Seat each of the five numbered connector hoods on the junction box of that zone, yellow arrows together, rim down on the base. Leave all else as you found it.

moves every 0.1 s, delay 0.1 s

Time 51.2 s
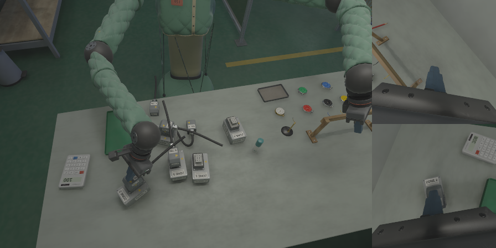C558 R444687309461586466435501576000e401653436 L648664345539586468436500423000e659619486

hold
hold
R498506501
R499496502
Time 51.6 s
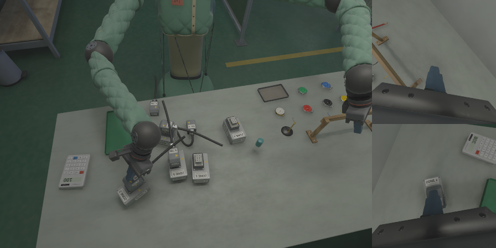C558 R444687309461586467435500576000e401653436 L648665345539586468436500423000e659619486

R502480506502499499500
R507464514502497500500
R516462529505493502500
R525474543507489504514
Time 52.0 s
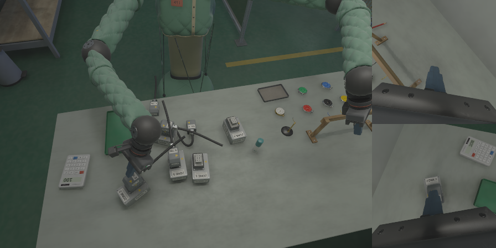C558 R448677315462587469431496573000e398648437 L648665345539586468436500423000e660619487

R530488548509487505500
R531496548510486504527
R533500547510486504500e498491501
R534501548509486503514e497475500
